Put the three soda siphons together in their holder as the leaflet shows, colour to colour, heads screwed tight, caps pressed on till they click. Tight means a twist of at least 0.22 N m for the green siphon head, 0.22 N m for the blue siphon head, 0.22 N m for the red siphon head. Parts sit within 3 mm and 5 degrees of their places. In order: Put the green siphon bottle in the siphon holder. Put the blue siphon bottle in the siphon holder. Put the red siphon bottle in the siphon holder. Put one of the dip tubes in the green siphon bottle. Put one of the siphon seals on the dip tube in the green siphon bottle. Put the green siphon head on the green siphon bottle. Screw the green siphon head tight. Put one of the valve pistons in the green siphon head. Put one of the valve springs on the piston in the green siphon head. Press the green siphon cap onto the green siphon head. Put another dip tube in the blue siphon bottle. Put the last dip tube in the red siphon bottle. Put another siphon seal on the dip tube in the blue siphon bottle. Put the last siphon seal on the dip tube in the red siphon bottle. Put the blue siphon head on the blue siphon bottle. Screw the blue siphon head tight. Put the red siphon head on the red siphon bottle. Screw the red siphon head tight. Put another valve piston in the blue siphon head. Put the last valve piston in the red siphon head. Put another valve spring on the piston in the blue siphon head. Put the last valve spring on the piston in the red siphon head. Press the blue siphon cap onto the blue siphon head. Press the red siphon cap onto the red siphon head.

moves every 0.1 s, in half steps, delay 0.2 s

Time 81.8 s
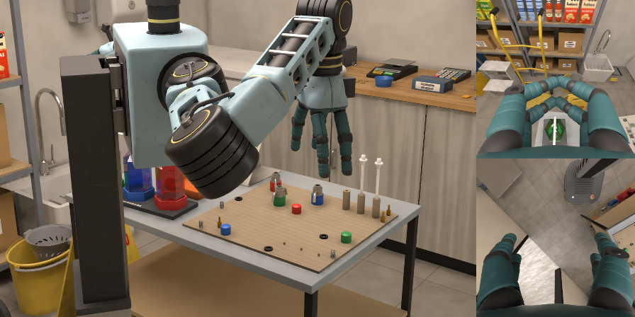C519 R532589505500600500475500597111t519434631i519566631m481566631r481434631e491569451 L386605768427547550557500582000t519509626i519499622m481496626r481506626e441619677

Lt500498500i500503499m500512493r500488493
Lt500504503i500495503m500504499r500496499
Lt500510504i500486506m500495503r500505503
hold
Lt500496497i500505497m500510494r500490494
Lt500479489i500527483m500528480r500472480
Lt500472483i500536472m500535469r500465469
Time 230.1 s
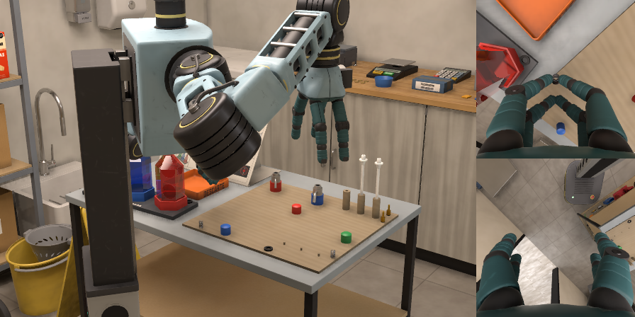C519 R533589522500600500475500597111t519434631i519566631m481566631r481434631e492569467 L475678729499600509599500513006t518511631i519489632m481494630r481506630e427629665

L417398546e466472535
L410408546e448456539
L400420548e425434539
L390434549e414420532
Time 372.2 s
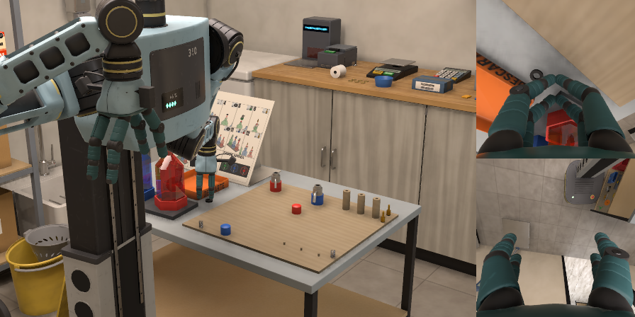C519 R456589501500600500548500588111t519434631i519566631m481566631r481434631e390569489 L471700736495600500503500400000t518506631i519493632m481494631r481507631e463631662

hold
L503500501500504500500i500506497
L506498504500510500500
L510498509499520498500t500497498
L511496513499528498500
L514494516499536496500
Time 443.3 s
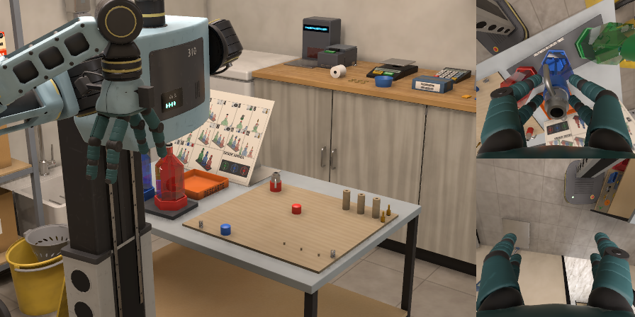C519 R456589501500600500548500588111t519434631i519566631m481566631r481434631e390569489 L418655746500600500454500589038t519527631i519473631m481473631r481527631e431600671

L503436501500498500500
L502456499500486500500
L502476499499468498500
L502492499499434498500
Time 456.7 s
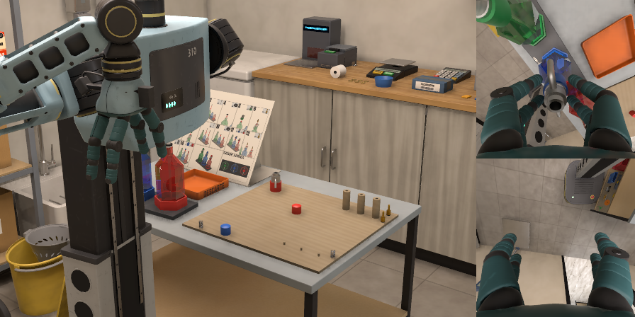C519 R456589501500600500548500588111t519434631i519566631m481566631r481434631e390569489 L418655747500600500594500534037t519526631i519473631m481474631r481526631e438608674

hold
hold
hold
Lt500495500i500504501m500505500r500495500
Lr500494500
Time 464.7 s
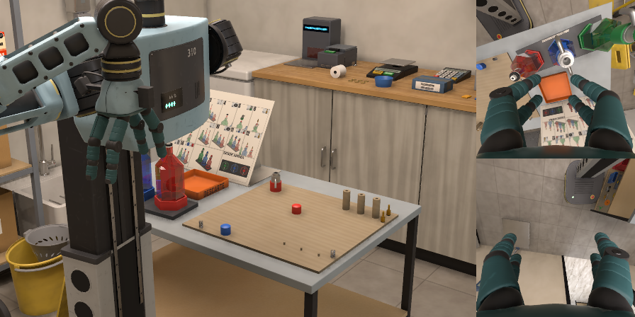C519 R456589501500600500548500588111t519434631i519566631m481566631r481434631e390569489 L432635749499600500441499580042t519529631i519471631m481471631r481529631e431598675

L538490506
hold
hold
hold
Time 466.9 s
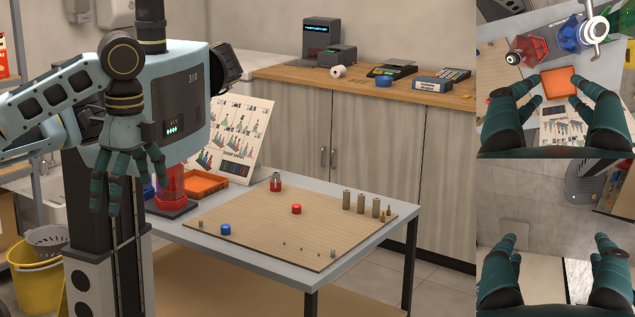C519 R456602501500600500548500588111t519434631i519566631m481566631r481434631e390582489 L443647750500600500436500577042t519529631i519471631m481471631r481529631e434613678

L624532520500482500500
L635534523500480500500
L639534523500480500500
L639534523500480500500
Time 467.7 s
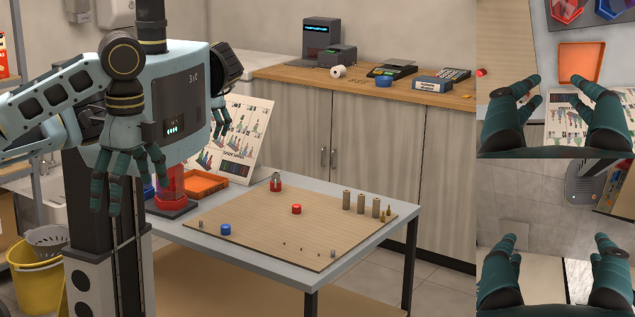C519 R456602501500600500548500588111t519434631i519566631m481566631r481434631e390583489 L483657757499600499422500563042t519529631i519471631m481471631r481529631e453622692

L637534522502480499500
L635538523502482499500
L631544522502482499500
L615558519502484499500
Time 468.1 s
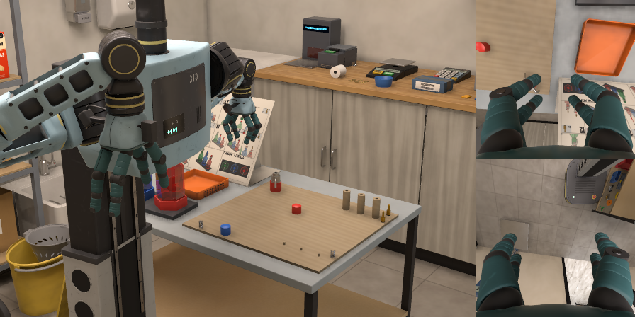C519 R456602501500600500548500588111t519434631i519566631m481566631r481434631e390583489 L503662760499600499416500554042t519529631i519471631m481471631r481529631e464623697

L596572515501486497500
L572584511501490497500
L547586507501492497500
L527572503
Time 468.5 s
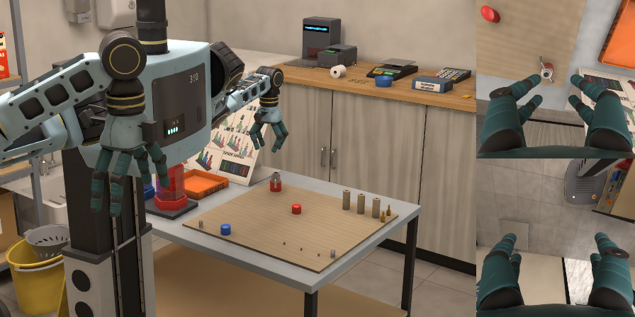C519 R456602501500600500548500588111t519434631i519566631m481566631r481434631e390583489 L523671763499600499411499546042t519529631i519471631m481471631r481529631e479623702

L511554500
L504532501502500499500
L500516500
hold
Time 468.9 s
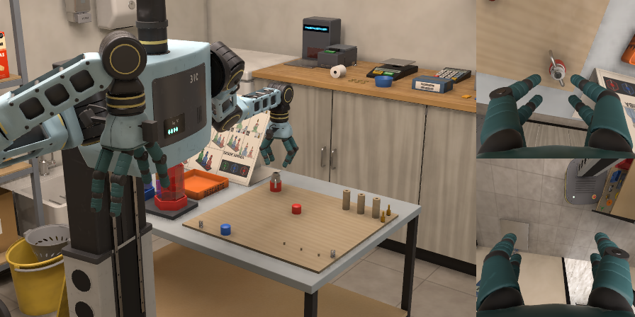C519 R456602501500600500548500588111t519434631i519566631m481566631r481434631e390583489 L530684764500600499410500543042t519529631i519471631m481471631r481529631e486624702

hold
hold
hold
hold
hold
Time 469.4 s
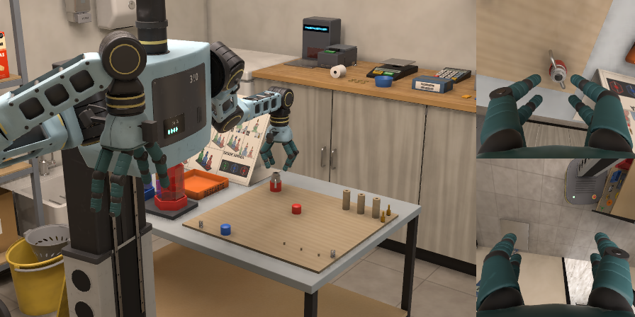C519 R456602501500600500548500588111t519434631i519566631m481566631r481434631e390583489 L529686764500600500410500543042t519529631i519471631m481471631r481529631e487625701

L497500499
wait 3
L497504497
L494510496
L492522494500498500500
L489530493
L489540493
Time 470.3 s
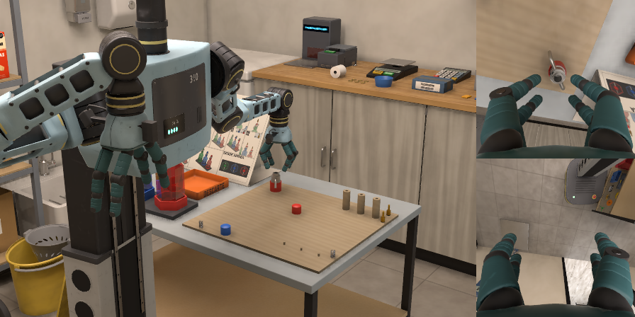C519 R456602501500600500548500588111t519434631i519566631m481566631r481434631e390583489 L529687764500600500410500543042t519529631i519471631m481471631r481529631e486625701

L491544493499498498500
L494546494
L495546493
L498542494
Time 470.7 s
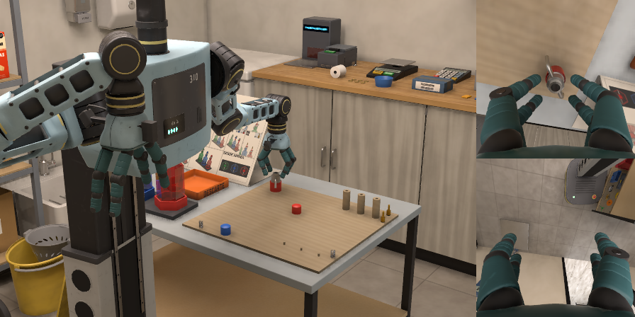C519 R456602501500600500548500588111t519434631i519566631m481566631r481434631e390583489 L527694763500600500409500542042t519529631i519471631m481471631r481529631e486627700

L498536494
L499526496
L499518496
L499510498
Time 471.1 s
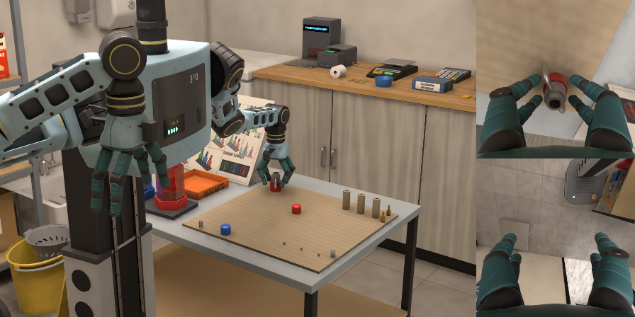C519 R456602501500600500548500588111t519434631i519566631m481566631r481434631e390583489 L527701762500600499409501541042t519529631i519471631m481471631r481529631e488628699

hold
hold
hold
Lt500495500i500505500m500505500r500495500
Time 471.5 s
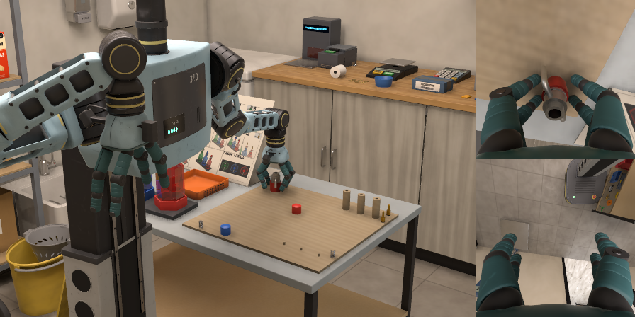C519 R456602501500600500548500588111t519434631i519566631m481566631r481434631e390583489 L527702762500600499409500541042t519529631i519471631m481471631r481529631e489628699

hold
Lt500495500i500505500m500505500r500495500
Lt500495500i500505500m500505500r500495500
Lt500495500i500505500m500505500r500495500
Lt500495500i500505500m500505500r500495500
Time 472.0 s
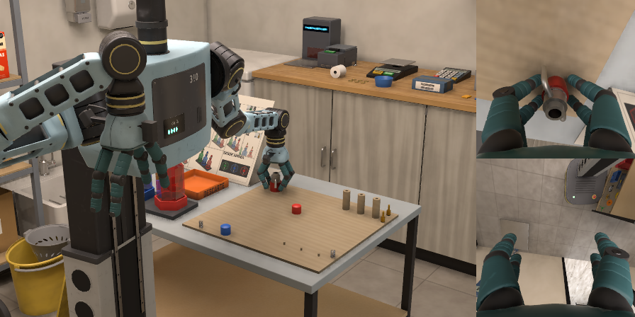C519 R456602501500600500548500588111t519434631i519566631m481566631r481434631e390583489 L527702762500600500409500541032t519524631i519476631m481475631r481524631e489628699

Lt500495500i500505500m500505500r500495500
Lt500495500i500505500m500505500r500495500
Lt500495500i500505500m500505500r500495500
Lt500497500i500505500m500499500r500499500
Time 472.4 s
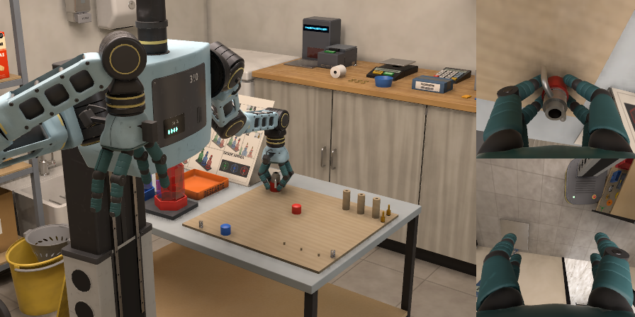C519 R456602501500600500548500588111t519434631i519566631m481566631r481434631e390583489 L527702762500600500409500541019t519517631i519482631m481481631r481519631e489628699

Lt500494498i500509497m500509497r500491497
Lt500482491i500526486m500528486r500472486
Lt500477487i500534479m500536479r500465479
Lt500479489i500531481m500534481
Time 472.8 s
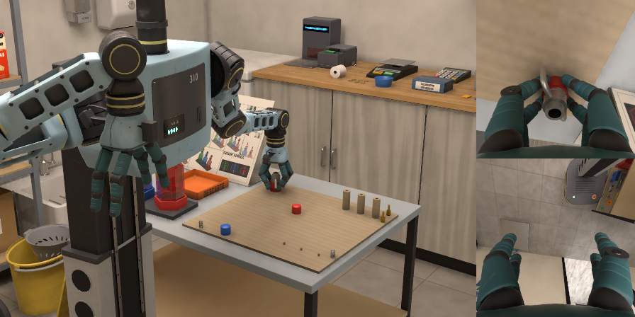C519 R456602501500600500548500588111t519434631i519566631m481566631r481434631e390583489 L527703762500600499409500541012t519514630i519486631m481483631r481516631e489628699

L499496498m500532481
L497492499r500468481
L497486499
L500476500t498484492
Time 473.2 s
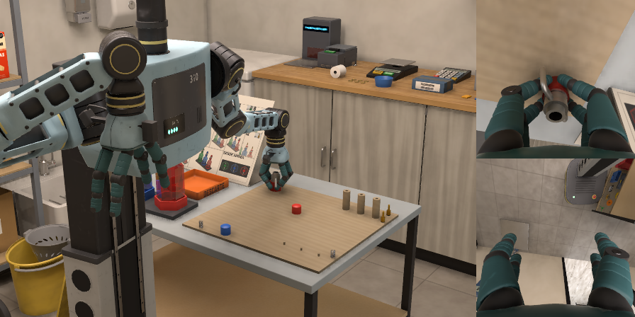C519 R456602501500600500548500588111t519434631i519566631m481566631r481434631e390583489 L527702762500600500409500541006t520510628i519488629m481485630r481515631e488628699

L500464500
L500450500
L499442498t498481490i500533479m500535478r500464477
L499438498t498479487i500536474m500539473r500460472
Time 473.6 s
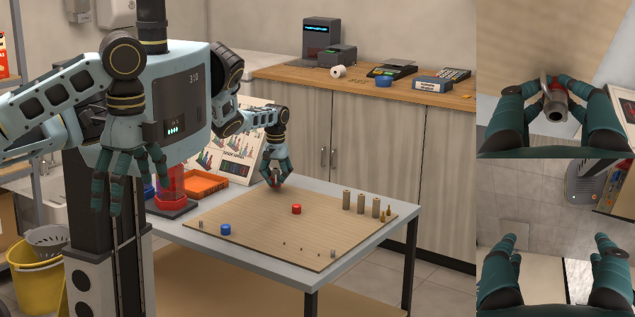C519 R456602501500600500548500588111t519434631i519566631m481566631r481434631e390583489 L527697762500600500409500541006t520509628i519488629m481485630r481515631e486628699

L499442498t498476485i500539470m500542469r500458468
L500454500
L500468500i500538471m500541469
hold
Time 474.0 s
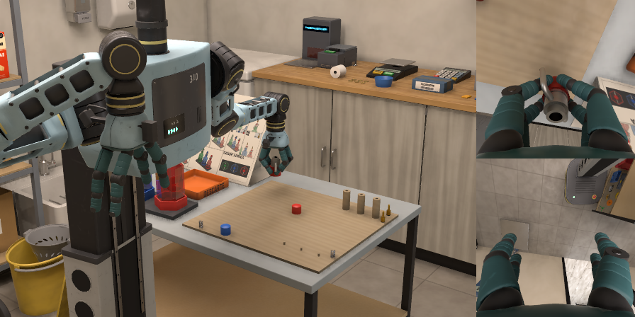C519 R456602501500600500548500588111t519434631i519566631m481566631r481434631e390583489 L527689762500600500409501541004t520508628i519489629m481485630r481515631e483627699

hold
hold
hold
R499496498 L499494498
R499482498e500482500 L499480498e505486496
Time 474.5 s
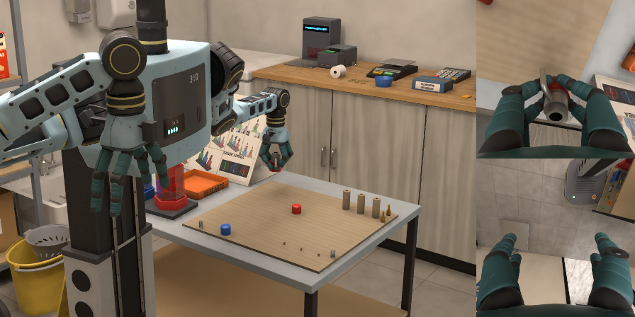C519 R456602501500600500548500588111t519434631i519566631m481566631r481434631e390583489 L527686762500600500409500541003t521508628i519489629m481486630r481515631e482626700

R499464498e500462500 L499462498e505468496
R499448498e500446500 L500444500e503450497
R500440500e502442499 L500438500e500444500
R500440500e504444499 L500438500e498444501
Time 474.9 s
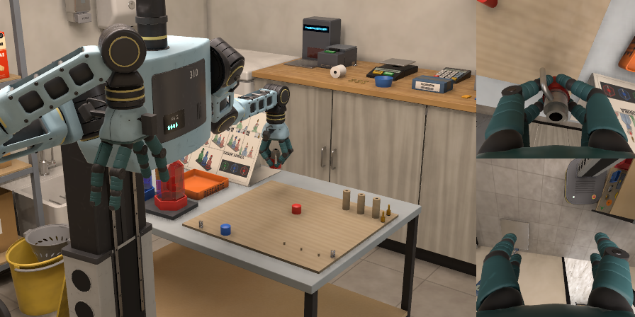C519 R456597501500600500548500588111t519434631i519566631m481566631r481434631e390578489 L527681762500600499409501541003t521508628i519489629m481486630r481515631e483622699

R499450498e498448501 L499450498e500448500
R499470498e495462504 L499468498e502460499
hold
hold
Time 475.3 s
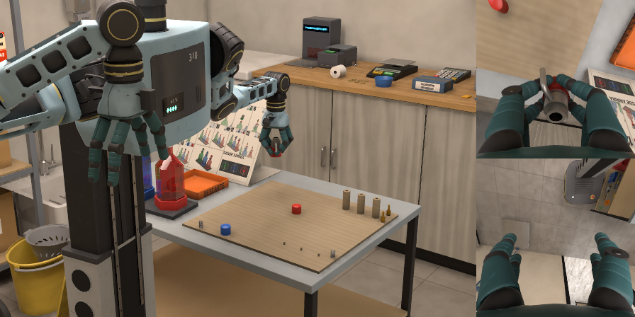C519 R456589501500600500548500588111t519434631i519566631m481566631r481434631e390569489 L527672762500600499409500541003t521508627i519489629m481486630r481515631e483614699

hold
hold
B502499503
B509495513
B520488529
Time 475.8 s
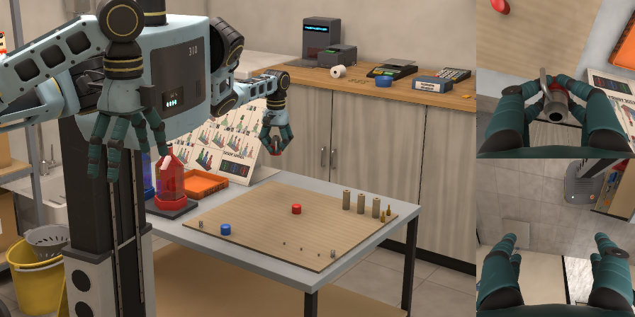C519 R456588501500600500548500588111t519434631i519566631m481566631r481434631e390568489 L527672762500600499409501541003t521508627i519489629m481486630r481515631e483613699

L502496495 B531481545
L505494490503500501500 B540476559
L505494490 B547474568
B550473572
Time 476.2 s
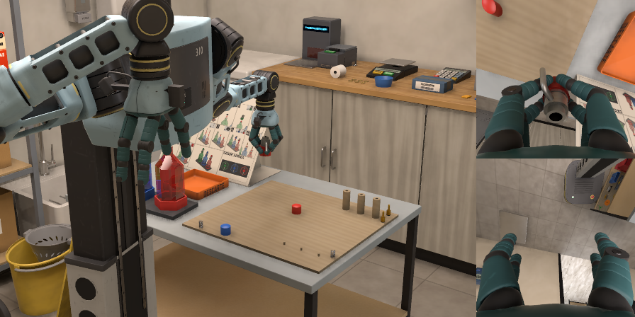C519 R475588492500600500537500593111t519434631i519566631m481566631r481434631e411568472 L514672760500600499405501530003t521508627i519489629m481486630r481515631e478613692

B549473570
B544475564
B537479553
B526485538
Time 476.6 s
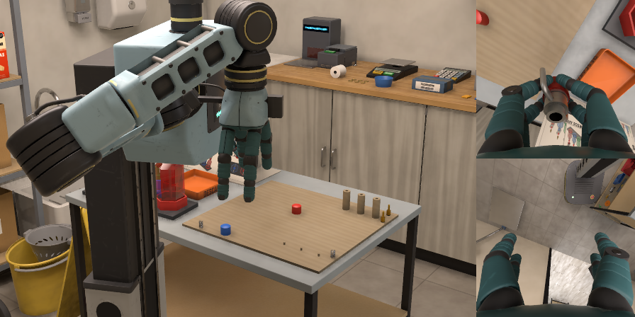C519 R510588481500600500518500598111t519434631i519566631m481566631r481434631e450568449 L496671751500600500401500511003t521508627i519489629m481486630r481515631e473613678

B514492520
hold
hold
hold
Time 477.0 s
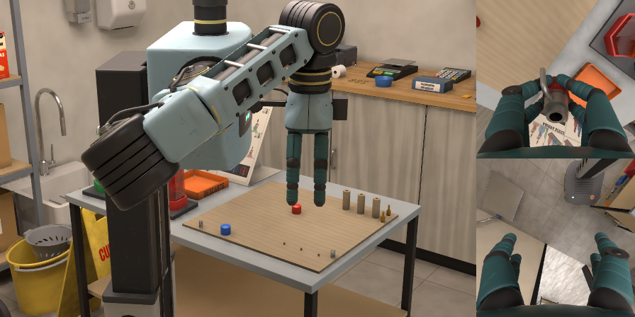C519 R524589479499600500511500599111t519434631i519566631m481566631r481434631e465568443 L490671747500600500400500504003t521508627i519489629m481486630r481515631e472613673

hold
hold
hold
hold
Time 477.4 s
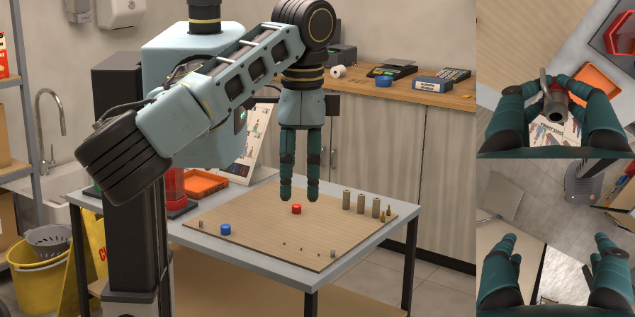C519 R522588480500600500511500599111t519434631i519566631m481566631r481434631e465568443 L489672748500600500400500504003t521508627i519489629m481486630r481515631e472613673

hold
hold
L495496498500492500500
L491490493500484500500
